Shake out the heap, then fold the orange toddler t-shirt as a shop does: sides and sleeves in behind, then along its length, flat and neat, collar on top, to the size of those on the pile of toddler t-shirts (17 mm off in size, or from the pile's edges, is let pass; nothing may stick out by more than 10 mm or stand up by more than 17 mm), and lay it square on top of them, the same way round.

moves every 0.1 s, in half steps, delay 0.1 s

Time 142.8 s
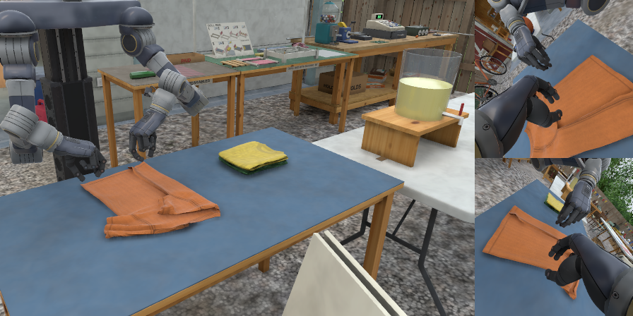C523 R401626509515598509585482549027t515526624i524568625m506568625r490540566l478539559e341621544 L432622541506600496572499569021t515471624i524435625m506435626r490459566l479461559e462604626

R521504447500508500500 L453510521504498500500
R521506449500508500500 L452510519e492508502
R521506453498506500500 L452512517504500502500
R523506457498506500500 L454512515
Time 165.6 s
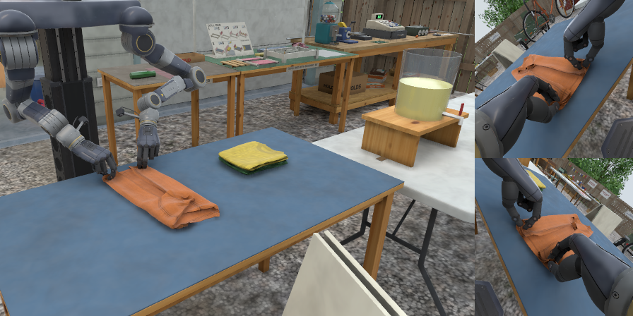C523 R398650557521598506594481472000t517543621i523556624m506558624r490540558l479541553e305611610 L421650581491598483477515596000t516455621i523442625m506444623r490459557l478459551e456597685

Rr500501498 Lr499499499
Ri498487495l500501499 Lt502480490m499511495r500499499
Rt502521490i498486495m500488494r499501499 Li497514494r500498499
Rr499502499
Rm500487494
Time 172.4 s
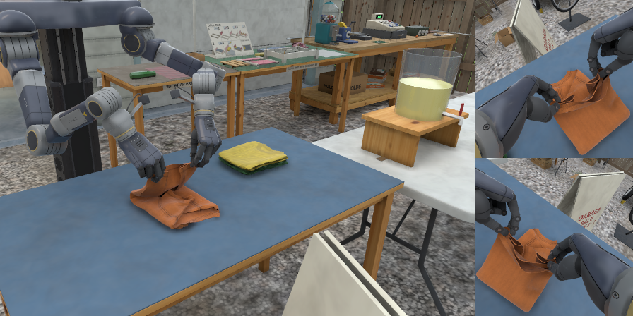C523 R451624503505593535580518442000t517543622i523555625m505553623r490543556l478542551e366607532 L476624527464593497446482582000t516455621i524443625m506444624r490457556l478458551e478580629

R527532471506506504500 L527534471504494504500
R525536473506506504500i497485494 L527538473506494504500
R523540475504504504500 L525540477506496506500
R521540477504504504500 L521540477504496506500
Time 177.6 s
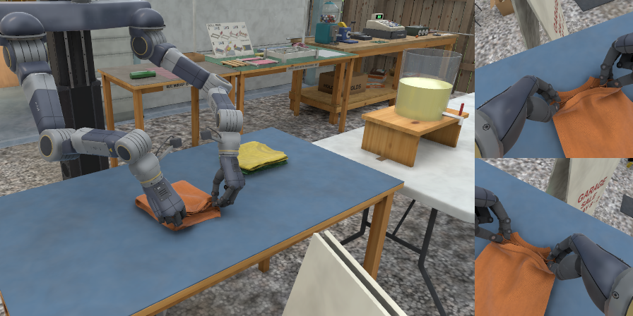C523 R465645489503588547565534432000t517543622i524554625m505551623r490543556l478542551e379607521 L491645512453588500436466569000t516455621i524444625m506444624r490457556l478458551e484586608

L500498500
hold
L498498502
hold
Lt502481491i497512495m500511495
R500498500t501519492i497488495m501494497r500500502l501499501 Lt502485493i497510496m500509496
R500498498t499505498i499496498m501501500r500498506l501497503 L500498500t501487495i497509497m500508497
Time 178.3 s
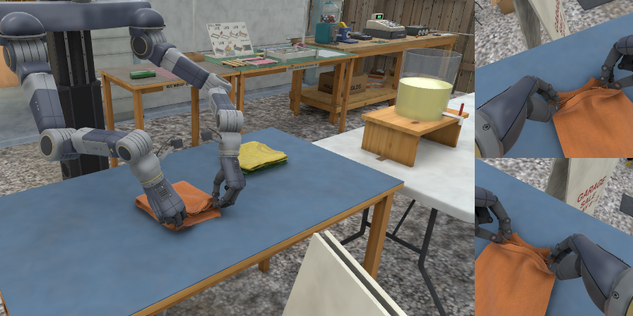C523 R465645489503588547565534432000t517543622i523554625m505551623r490543556l478542551e379607521 L491645511453588500435466568000t516455621i524444625m506444624r490457556l478458551e484586608

R500496498t498494502i500503500m501506502r500498505l501498507 L502496498t501491497i498507498m499506498r500501501l500500501
R500496498t497491502i500503500m501507502r500498507l500499504 L502496498t500502500i499501499m500500499r500504504l500500503
R502496498t497489502i500505500m501508502l500500503 Lt499510502i500497500m500496500r500502508l500501505
Ri500504500r500500504l500500502 L500498500t499511502m501495500r500501505
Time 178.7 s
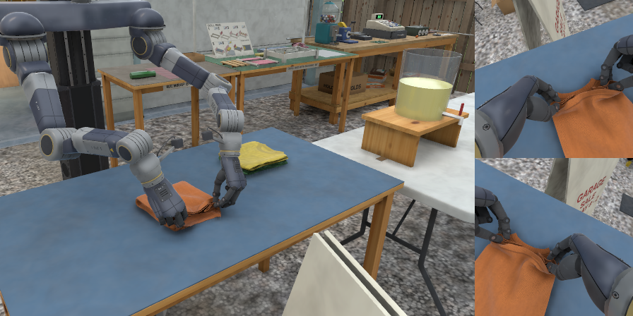C523 R466645488503588547565534432008t515536624i523558626m506559625r490540564l478540557e380606520 L492645511453588500435466568000t516458622i523443625m506443624r490460560l478459554e484586607

R500496498i500504500m500504500r500500502 L502496498t499513502i501494501m500493501r500500503
R500498498t500498500l500500502 Lt500507501r500500502l500500502
R500498498t500498500i500503500m500502500 L500498498t500504500i500496500
R500498500m500502500 L500498500t500501500r500500502
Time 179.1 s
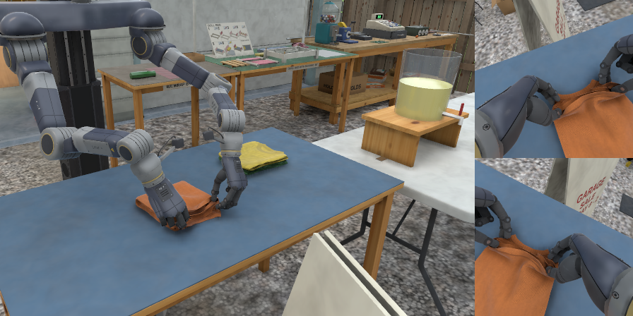C523 R466644487503588547565534432016t515532625i523562626m507562625r490540566l478539559e381606520 L492644510453588500436466568017t515469624i524437625m506437625r490460564l478459557e484586606

Lr500500502l501500501
hold
Ll501501501
R498498500
L498498500
R502498496 L502498496l500501501
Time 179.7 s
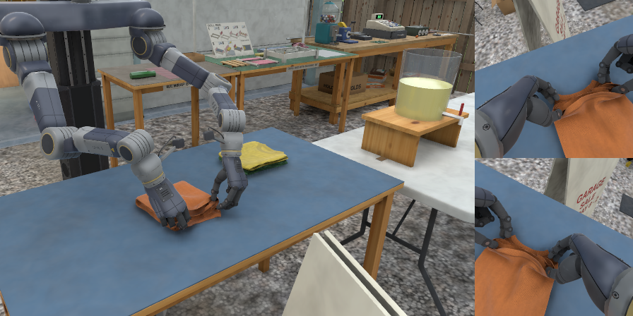C523 R467644487503588547565534432019t515530625i523564625m507564625r490540566l478540559e381605520 L492644510453588500435466568019t515470624i524436625m506436625r490460566l479460559e484586606

R506496490 L508498492
R512492484 L514496488
R514490482t500499500i500501500m500501500 L516492484500498500500t500501500i500499500m500499500
R510488486500504502500 L512488488500494500500
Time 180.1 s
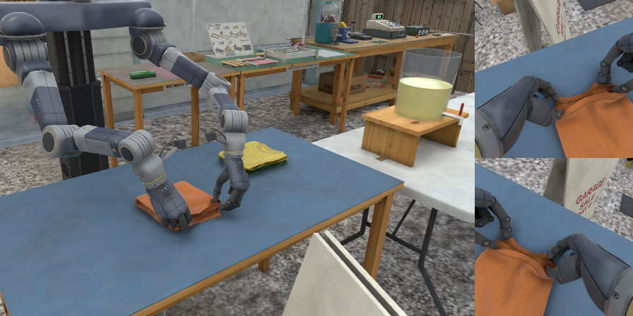C523 R469643484503588547565534432019t515530625i523564625m507564625r490540566l478540559e384602518 L495644508453588500435465568019t515470624i524436625m506436625r490460566l479461560e483584602

R504486492502508504500t500497500i500502500m500502500 L506486496502490502500t500503500i500497500m500497500
R498484496504514506500i500502500m500502500 L504484502506482502500
R494480498504520508500t500497500i500502500 L502480506510474504500t500504500i500497500m500496500
R494478500504522508500t500497500i500503500m500503500 L498476506510474504500e504480492
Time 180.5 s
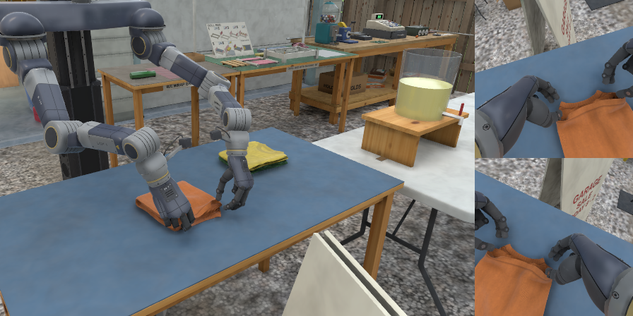C523 R470640482503587549558538428023t514528625i523566625m507566625r490540566l478540559e386599517 L497641507452587498429462560024t515473624i524433625m506434625r490460566l478461560e484582601

R494478502504520508500 L498476508508476504500i500498500e506480492
R494482502504514508500t501498500i500502500 L498480508506480504500t500501500m500499500
R494486502504510506500 L498486506504486502500
Ri500501500 L498492504
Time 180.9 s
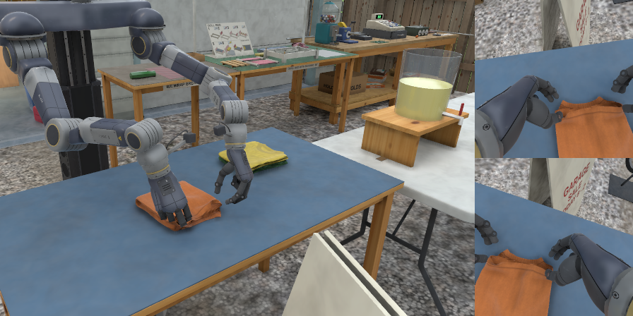C523 R469636482505586551544544422029t515525625i523569625m507569625r490540566l478540559e387597516 L497636508449586494421457544029t515475624i524431625m506431625r490460566l478461560e485579601

L498496502502498500500
hold
hold
hold
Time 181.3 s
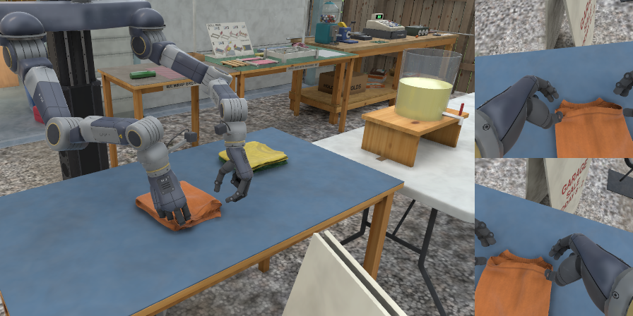C523 R469636482505586551544544422029t515525625i523569626m507569625r490540566l478540559e388597516 L497636508449586494421456542029t515475624i524431625m506431625r490460566l478461560e485578600

hold
R498498502
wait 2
R492496498t500499500m500501500 L494500504502498496500t500501500i500499500m500499500
R486492492502502498500t500498500i500501500m500502500 L492502506504496490500t500503500i500498500m500498500
R480492485502504498500 L488504506506492484500m500498500
R478490481504504498500t500498500i500502500m500502500 L484506508509488478500t500503500i500497500m500497500
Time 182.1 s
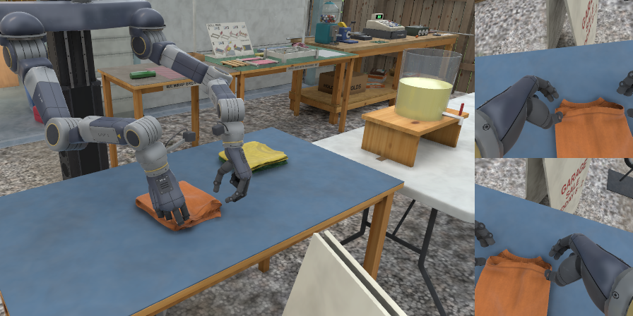C523 R467635481506585552543544422032t515523625i524570626m507570625r490540566l478540559e386597515 L496637509455589495417460538033t515477624i524429625m506429625r490460566l478461560e485578601

R478490481504504498500 L484510506511486476500
R482492484504504498500t500498500i500502500 L486514506513488478500t500503500i500497500m500497500
R486496490504504498500m500501500 L488516504511490480500
R492496496502504498500 L490516504508490482500
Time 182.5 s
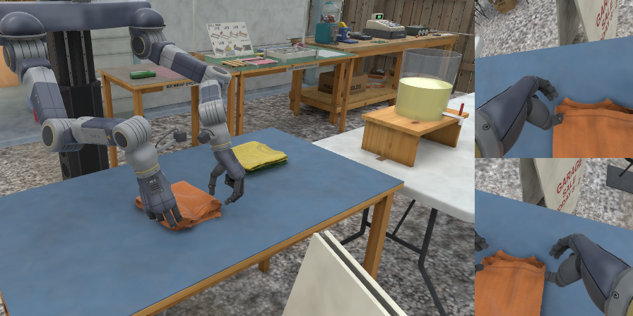C523 R463634477509584554542546422035t515522625i524572626m507572626r490540566l478540559e384597514 L494640510469595499409471528038t514480624i524427625m506426625r490460566l478461560e483577597

L490520504504494488500
L494524506e494504492
R498498502 L496526504
L498526502
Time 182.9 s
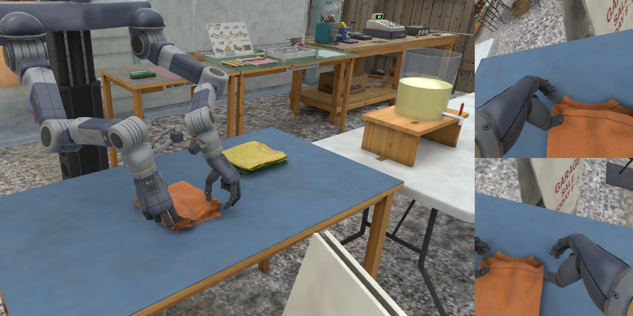C523 R463633477510583555541547422036t515521625i524572626m507572626r490540566l478540559e384598514 L493645510476597501406477524040t514481624i524426625m506426625r490460566l478461560e482578595

L496520502
L498512502
L498506502
hold
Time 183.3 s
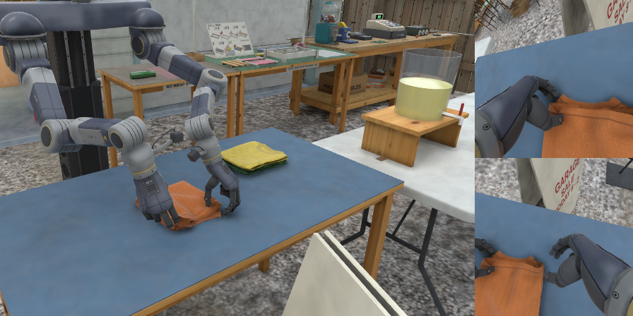C523 R463633477510583554541547422036t515521625i524572626m507572626r490540566l478540559e384598514 L492649510476597501406477524040t514481624i524426625m506426625r490460566l478461560e481580595

hold
L498502502500500502500t501498500i500501500m500501500
L496502502502500504500t501495500m500502500
L494502502502500506500t501486497i499506499m500506498r500500498l500500498
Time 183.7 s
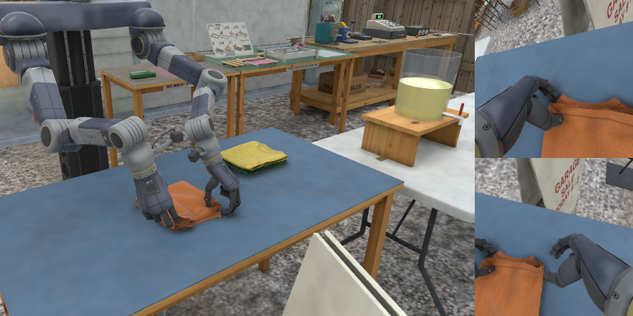C523 R463633477510583554541547422036t515521625i524572626m507572626r490540566l478540559e384598514 L492649510475597501406476524038t515479624i524426625m506427625r490460566l478461560e481580595

L494502502502500506500t502482496i499509499m500508498r500500497l501500497
L494502502502500506500t502476493i499512498m500512497r500500497
L496500504500500506500t502477492i499513497m500512497r500500497l501499497
L496500504500500506500t502482493i499511497m500511497r500500497
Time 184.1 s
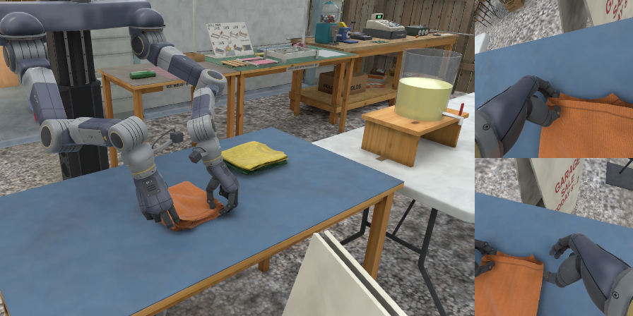C523 R463633477510583554541547422036t515521625i524572626m507572626r490540566l478540559e384598514 L491649510470595502407471524003t517457619i523438623m506439622r490460562l479460556e481580595

L496500502502500506500t501489496i499508498l501499498
L496498502502500506500t501492498m499506499r500500497l500500498
L496498502502500506500t500493498i500507499l500500498
L496500504502500508500t500494499r500499497l500500498
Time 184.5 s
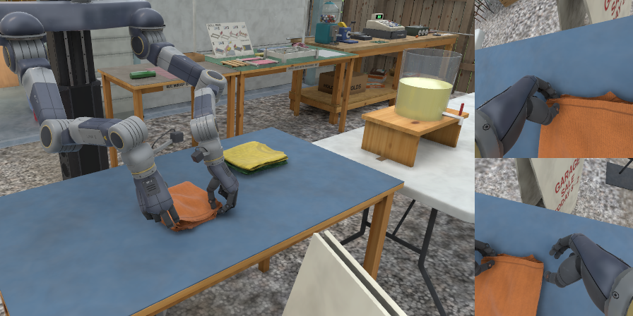C523 R463633477510583554541547422036t515521625i524572626m507572626r490540566l478540559e384598514 L490649511466594503409467524003t517457620i523439624m506440623r490460559l479460554e480580594

L494500504502500510500t500495499l500499498
L496500502504500510500m500505499r500499498
L496500502504500510500t500492498i499507498m500507498r500499499
L496500502504500512500t501488495i499509497m500508497l500499499
